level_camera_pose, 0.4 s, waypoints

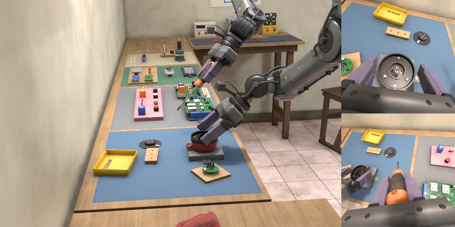R 101 357 1367, -65 71 -27, -38 0 92, 33. L 83 477 1161, -77 64 -4, -5 0 100, 94. Base. Camera 544, -1 33 94, 100 4 0
R525589592435571473462500592033 L521619540423564496495500600094 B500500500

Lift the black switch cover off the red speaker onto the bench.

R525589592435571473462500592020 L521619540424564497495500600080
